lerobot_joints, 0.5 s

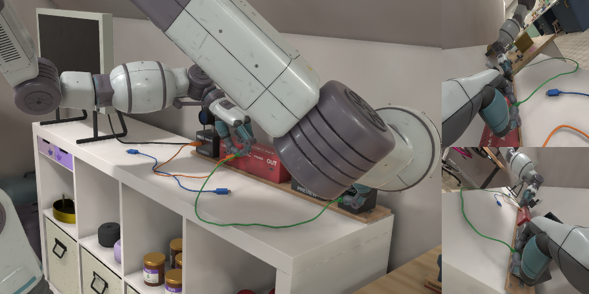R joints 32 47 -30 79 103 -57 -93, 656 -330 44, 27 20 -94, 16 95 25, 0, tips 25 44 134, 27 70 135, 9 56 79. L joints 44 21 -38 78 83 -68 -80, 672 -11 78, 13 -30 -94, 14 95 -28, 0, tips 24 -43 133, 27 -69 135, 9 -55 82. Torso joints 545. Camera -396 -849 493, 73 63 -28, 66 -75 3
{"right_j1.pos": 32.1, "right_j2.pos": 46.8, "right_j3.pos": -29.9, "right_j4.pos": 78.9, "right_j5.pos": 102.9, "right_j6.pos": -56.6, "right_j7.pos": -93.0, "right_grip.pos": 0, "right_thumb_x.pos": 25.2, "right_thumb_y.pos": 44.4, "right_thumb_z.pos": 133.9, "right_index_x.pos": 27.1, "right_index_y.pos": 70.2, "right_index_z.pos": 135.2, "right_middle_x.pos": 8.6, "right_middle_y.pos": 56.0, "right_middle_z.pos": 78.7, "left_j1.pos": 43.6, "left_j2.pos": 20.8, "left_j3.pos": -37.6, "left_j4.pos": 78.2, "left_j5.pos": 83.1, "left_j6.pos": -68.0, "left_j7.pos": -80.1, "left_grip.pos": 0, "left_thumb_x.pos": 23.8, "left_thumb_y.pos": -42.9, "left_thumb_z.pos": 133.4, "left_index_x.pos": 27.3, "left_index_y.pos": -69.2, "left_index_z.pos": 135.3, "left_middle_x.pos": 8.9, "left_middle_y.pos": -55.0, "left_middle_z.pos": 82.2, "t1.pos": 544.7}

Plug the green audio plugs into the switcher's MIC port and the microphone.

{"right_j1.pos": 32.3, "right_j2.pos": 46.7, "right_j3.pos": -30.0, "right_j4.pos": 78.7, "right_j5.pos": 102.8, "right_j6.pos": -56.7, "right_j7.pos": -92.8, "right_grip.pos": 0, "right_thumb_x.pos": 26.0, "right_thumb_y.pos": 56.9, "right_thumb_z.pos": 127.3, "right_index_x.pos": 29.0, "right_index_y.pos": 60.0, "right_index_z.pos": 129.1, "right_middle_x.pos": 8.7, "right_middle_y.pos": 56.0, "right_middle_z.pos": 79.0, "left_j1.pos": 43.7, "left_j2.pos": 21.4, "left_j3.pos": -38.1, "left_j4.pos": 78.5, "left_j5.pos": 81.7, "left_j6.pos": -67.9, "left_j7.pos": -79.1, "left_grip.pos": 0, "left_thumb_x.pos": 24.6, "left_thumb_y.pos": -46.7, "left_thumb_z.pos": 131.4, "left_index_x.pos": 28.2, "left_index_y.pos": -66.1, "left_index_z.pos": 133.8, "left_middle_x.pos": 8.8, "left_middle_y.pos": -55.0, "left_middle_z.pos": 82.5, "t1.pos": 544.8}
